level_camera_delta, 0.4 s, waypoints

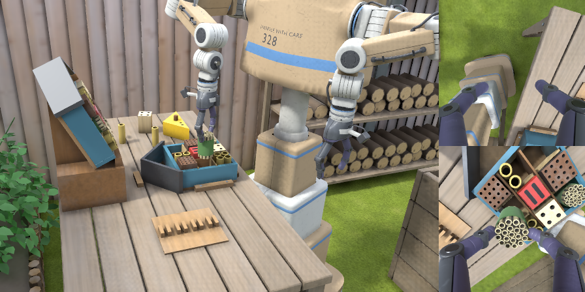R -20 540 1193, 0 100 0, 41 0 91, 44, tips 0 -31 146, 0 30 146. L 319 525 964, 0 100 1, -80 0 -60, 68, tips 0 42 146, 0 -42 146. Base. Camera 715, 2 44 90, 100 -4 0

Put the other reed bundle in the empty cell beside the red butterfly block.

R498522506500501500485t500515496i500478494 L500500500500500500501t500500500 B500500499
